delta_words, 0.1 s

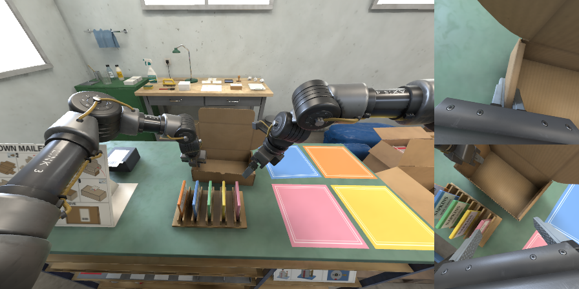R 140 392 375, -24 94 25, 69 -2 72, 110. L -102 537 520, 3 93 36, 100 1 -9, 9. Base. Head 6 38. Camera 561, 0 62 79, 100 0 0

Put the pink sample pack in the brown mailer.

R left 15 up 1 near 24 tipnear 1 ccw 15 L left 1 down 5 away 1 tipaway 1 close 9 B500500500
